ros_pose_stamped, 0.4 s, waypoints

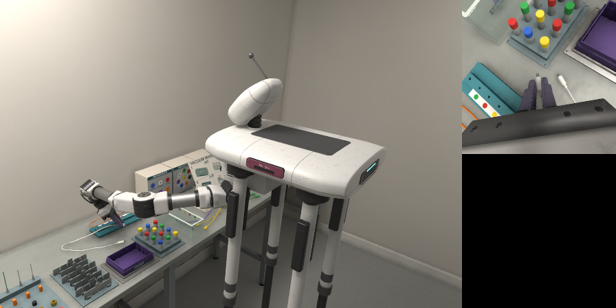R 732 228 77, -39 -40 -83, -73 69 1, 11. Base. Camera -478 1000 966, 56 -75 -35, -79 -62 6
pose: {position: {x: 0.7316, y: 0.2278, z: 0.0771}, orientation: {x: 0.379, y: -0.879, z: 0.110, w: 0.267}}
gripper: {position: 0.0113}
base: {forward: 0.0000, left: 0.0000, turn_left: 0.000}

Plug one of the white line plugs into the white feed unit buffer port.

pose: {position: {x: 0.7400, y: 0.1747, z: 0.1282}, orientation: {x: 0.052, y: -0.985, z: 0.010, w: 0.162}}
gripper: {position: 0.0001}
base: {forward: 0.0003, left: -0.0006, turn_left: 0.000}
